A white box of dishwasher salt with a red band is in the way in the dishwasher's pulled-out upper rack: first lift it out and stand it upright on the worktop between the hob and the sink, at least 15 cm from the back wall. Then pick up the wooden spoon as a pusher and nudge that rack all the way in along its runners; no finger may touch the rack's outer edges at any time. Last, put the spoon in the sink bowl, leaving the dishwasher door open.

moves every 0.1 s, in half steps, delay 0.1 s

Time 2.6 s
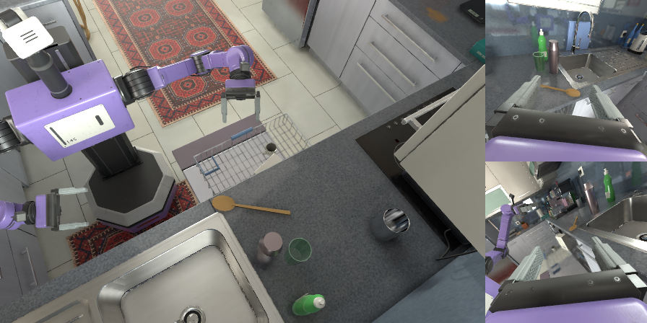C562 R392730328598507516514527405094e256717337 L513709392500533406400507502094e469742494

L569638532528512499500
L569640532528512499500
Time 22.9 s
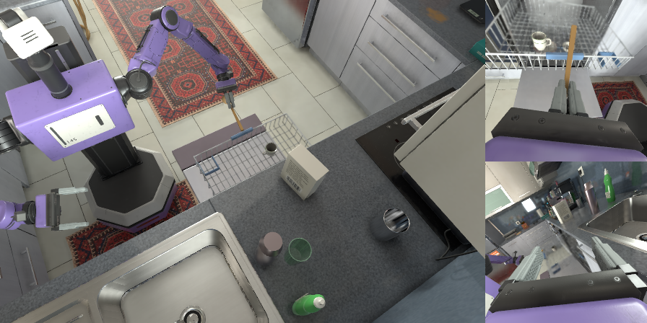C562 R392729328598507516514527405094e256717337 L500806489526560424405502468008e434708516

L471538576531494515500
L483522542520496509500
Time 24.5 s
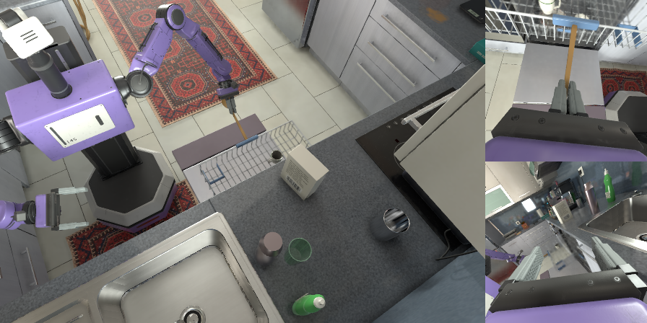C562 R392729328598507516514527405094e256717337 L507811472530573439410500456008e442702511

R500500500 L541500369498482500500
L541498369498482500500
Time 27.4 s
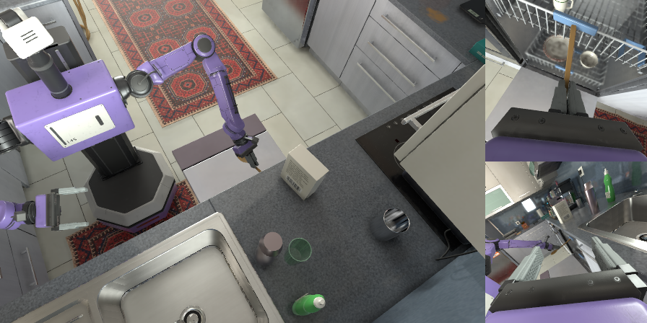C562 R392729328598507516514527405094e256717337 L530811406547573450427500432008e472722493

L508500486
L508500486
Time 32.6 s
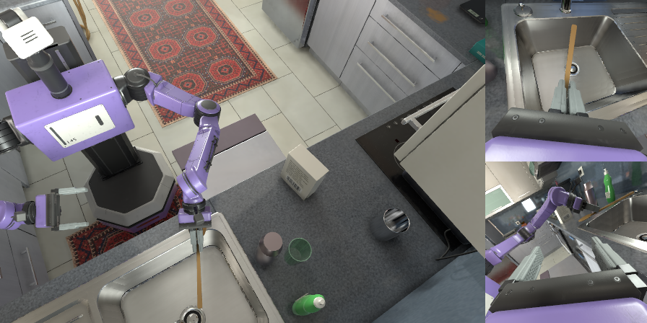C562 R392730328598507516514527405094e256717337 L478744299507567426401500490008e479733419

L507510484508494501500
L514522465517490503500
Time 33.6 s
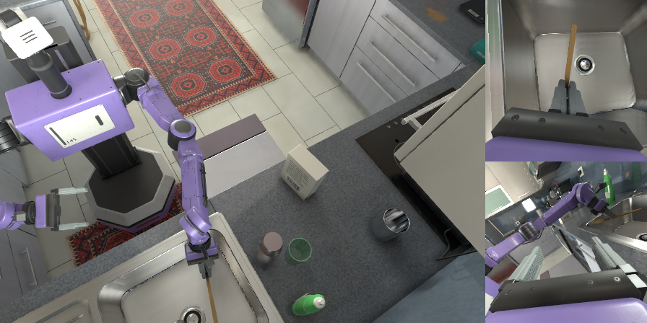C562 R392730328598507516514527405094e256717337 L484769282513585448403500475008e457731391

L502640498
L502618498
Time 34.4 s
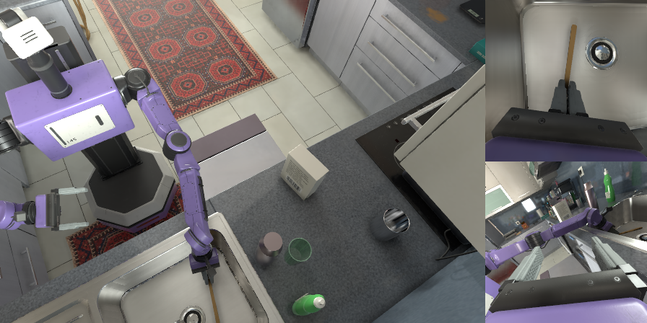C562 R392730328598507516514527405094e256717337 L485794282514585449403500474008e453741390

L500500500
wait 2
L500500500500500500528
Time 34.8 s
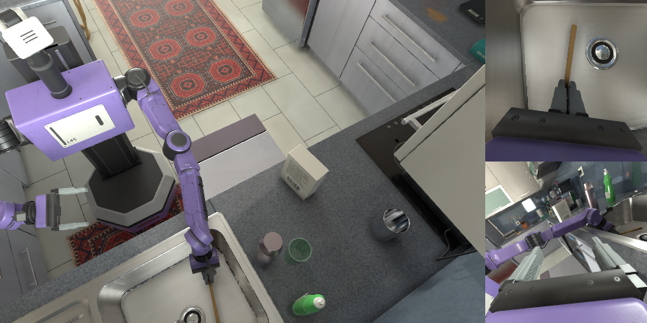C562 R392730328598507516514527405094e256717337 L485794282514585449403500474008e453741390

hold
hold
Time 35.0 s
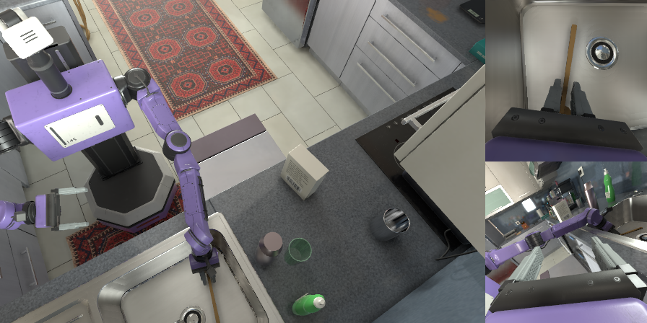C562 R392730328598507516514527405094e256717337 L485794282514585449403500474036e453741390

hold
L500494500
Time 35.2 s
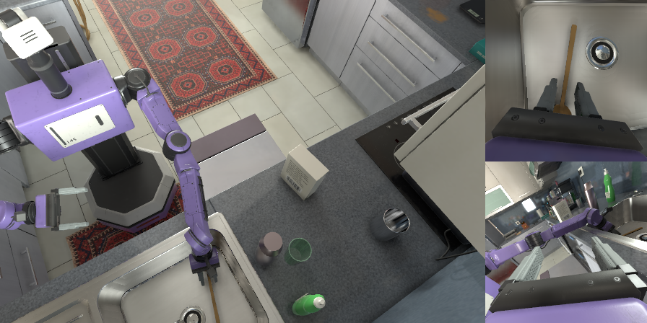C562 R392730328598507516514527405094e256717337 L485794282514585449403500474036e453741390

L500472500
L500440500
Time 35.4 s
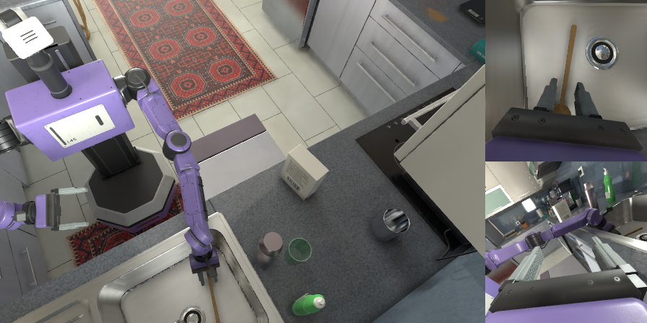C562 R392730328598507516514527405094e256717337 L485794281514585449403500474036e453741390

L500400500
L500370502500500500503
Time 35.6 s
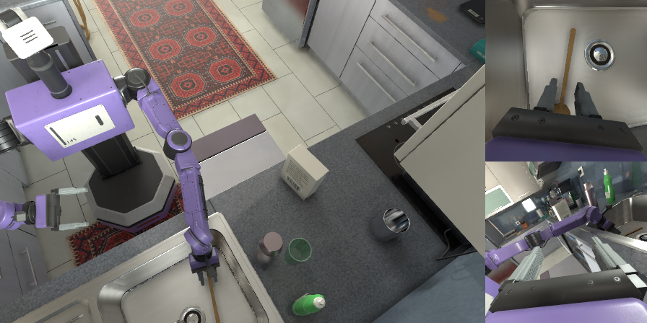C562 R392730328598507516514527405094e256717337 L485788281514585449403500474036e454738390

L502350502
L501342504500500500540
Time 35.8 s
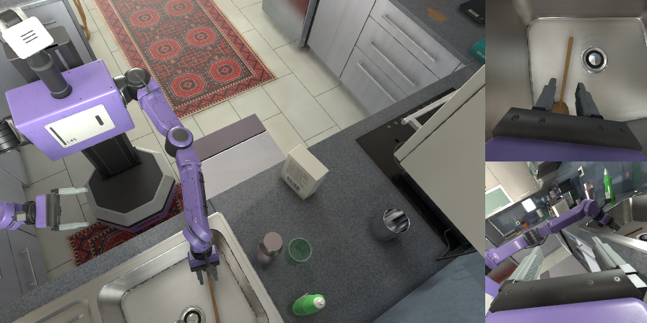C562 R392730328598507516514527405094e256717337 L485777281514585449403500474039e456733391

L503338508
L504344513500500502526
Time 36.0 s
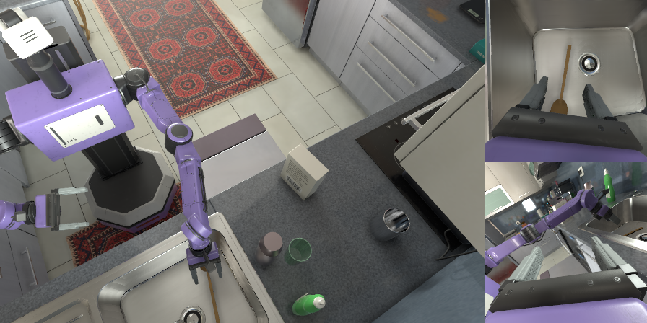C562 R392730328598507516514527405094e256717337 L485762282514585448403500474092e456727391

L507368515
L507402515
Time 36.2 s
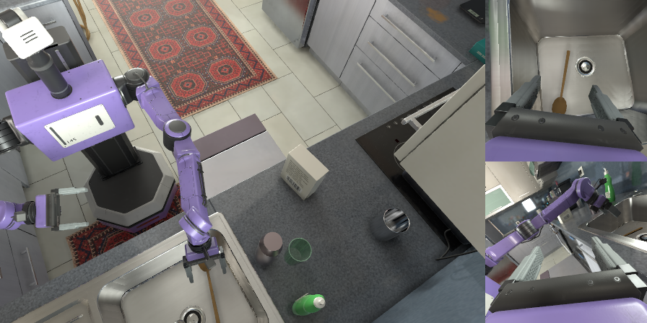C562 R392730328598507516514527405094e256717337 L485754283513585448403500474094e455722391

L506442509
hold
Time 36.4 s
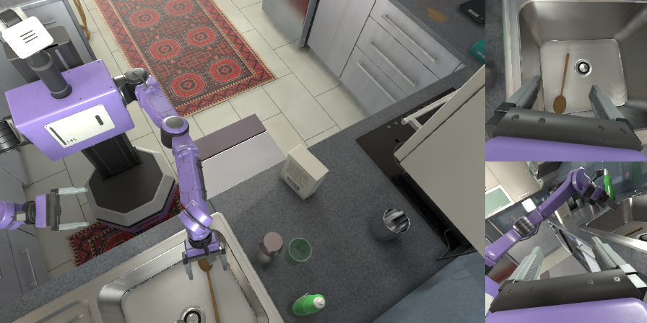C562 R392729328598507516514527405094e256717337 L486748284513585449403499474094e454719390

hold
hold
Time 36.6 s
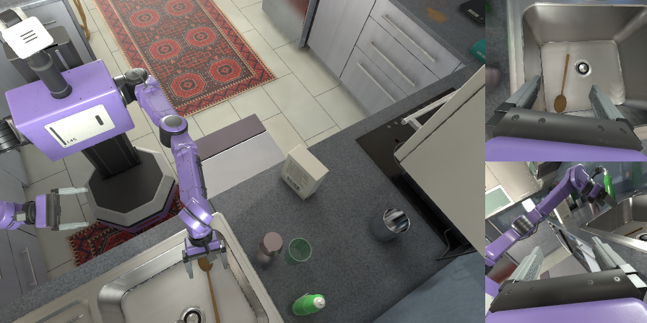C562 R392730328598507516514527405094e256717337 L486746284513585449403499474094e453718390

hold
hold
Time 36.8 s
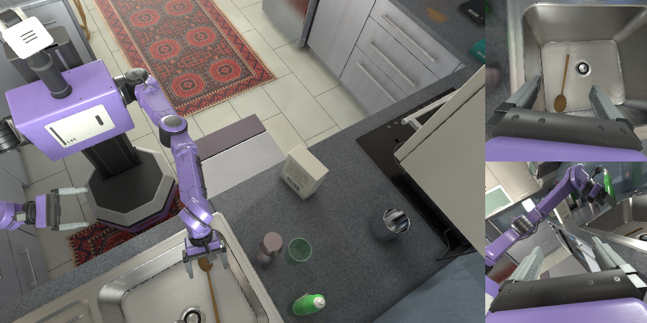C562 R392730328598507516514527405094e256717337 L486746284513585449403499474094e453718390

hold
hold
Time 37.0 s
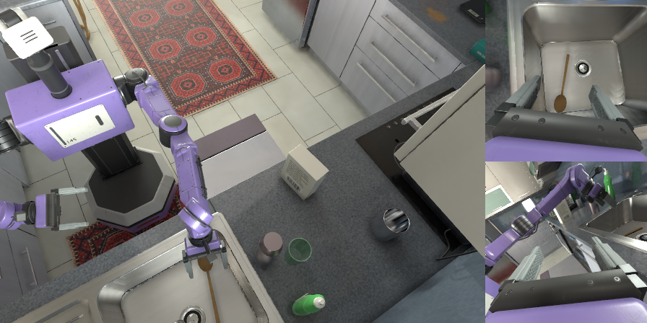C562 R392730328598507516514527405094e256717337 L486746284513585449403499474094e453718390

hold
hold
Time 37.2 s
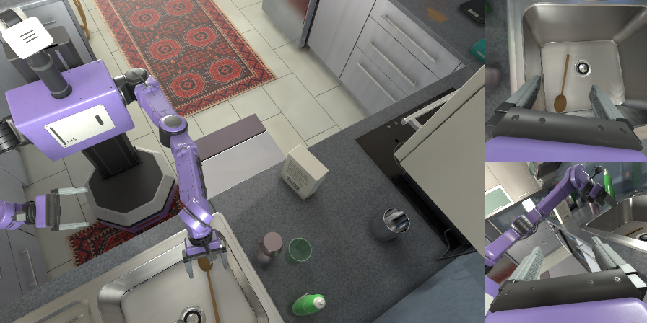C562 R392730328598507516514527405094e256717337 L486746284513585449403499474094e453718390

hold
hold
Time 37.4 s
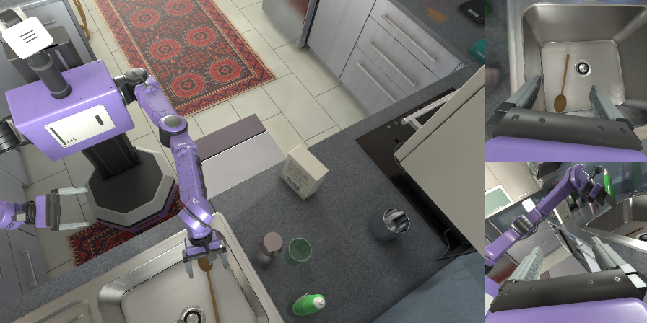C562 R392730328598507516514527405094e256717337 L486746284513585449403499474094e453718390

done
